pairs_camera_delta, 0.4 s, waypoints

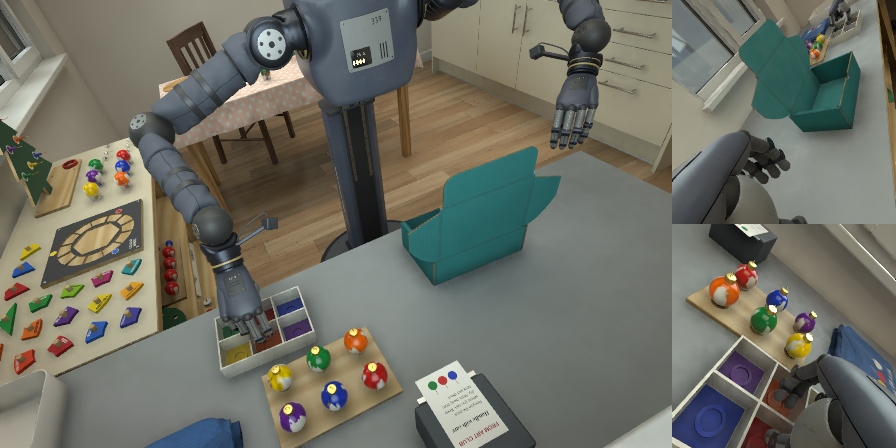R -148 202 756, 17 74 65, 34 57 -75, 30, tips 15 25 124, 23 69 125, 6 69 125, -10 40 67, -21 39 59. L 513 -198 866, 9 84 54, 50 -50 70, 50, tips 15 -14 124, 22 -80 125, 4 -79 125, -13 -80 121, -28 -82 109. Base. Camera 1410, -17 -74 -65

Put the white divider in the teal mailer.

R: position x=+2 y=+7 z=+7 rotation rx=+0.0 ry=+0.0 rz=+0.0 thumb thumb_x=+0 thumb_y=+0 thumb_z=+0 index index_x=+0 index_y=+0 index_z=+0 middle middle_x=+0 middle_y=+0 middle_z=+0 ring ring_x=+0 ring_y=+0 ring_z=+0 little little_x=-1 little_y=+0 little_z=+0 | L: position x=+0 y=+0 z=+0 thumb thumb_x=+0 thumb_y=+0 thumb_z=+0 index index_x=+0 index_y=+0 index_z=+0 middle middle_x=+0 middle_y=+0 middle_z=+0 ring ring_x=+0 ring_y=+0 ring_z=+0 | base forward=+0 left=+0 turn_left=+0.0
